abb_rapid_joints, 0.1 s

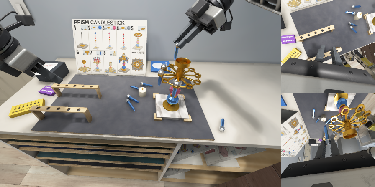R joints 105 29 -93 55 -41 91 99, 537 -104 263, -17 64 -75, -93 -35 -9, 18. L joints 79 80 -59 122 -85 84 11, 407 296 191, 36 -22 -90, -52 -85 0, 24. Torso joints 335. Base. Head 3 44. Camera 122 5 412, 72 4 -69, 6 -100 0
T_ROB_R: MoveAbsJ [105.3,28.5,-92.7,54.7,-41.1,90.8,98.7], vmax, fine, tool0;
T_ROB_R: g_MoveTo 17.7;
T_ROB_L: MoveAbsJ [79.2,80.2,-58.7,121.9,-85.2,83.6,10.6], vmax, fine, tool0;
T_ROB_L: g_MoveTo 23.7;
Set_torso [334.8];
Set_base [0.0,0.0,0.0];
Set_head [3.3,43.9];

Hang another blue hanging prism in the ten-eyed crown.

T_ROB_R: MoveAbsJ [104.2,31.8,-91.4,59.9,-36.4,87.9,107.2], vmax, fine, tool0;
T_ROB_R: g_MoveTo 8.9;
T_ROB_L: MoveAbsJ [79.1,80.2,-58.8,121.8,-85.2,83.6,10.5], vmax, fine, tool0;
